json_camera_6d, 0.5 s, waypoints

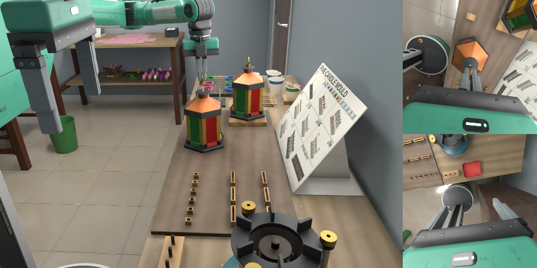R -159 -40 401, 3 89 45, -7 45 -89, 110. L 2 -189 1063, 5 89 45, 100 -6 1, 4. Base. Camera 575, -3 -89 -45
{"right": {"position": [-0.159, -0.040, 0.401], "rotation": [0.997, 0.003, -0.078, -0.071, 0.455, -0.888], "gripper": 0.110}, "left": {"position": [0.002, -0.189, 1.063], "rotation": [-0.037, -0.451, 0.892, 0.998, -0.058, 0.012], "gripper": 0.004}, "base": [0.000, 0.000, 0.000]}

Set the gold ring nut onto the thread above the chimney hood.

{"right": {"position": [-0.159, -0.040, 0.402], "rotation": [0.997, 0.003, -0.078, -0.071, 0.455, -0.888], "gripper": 0.110}, "left": {"position": [0.002, -0.184, 1.066], "rotation": [-0.041, -0.448, 0.893, 0.998, -0.058, 0.017], "gripper": 0.000}, "base": [0.000, 0.000, 0.000]}
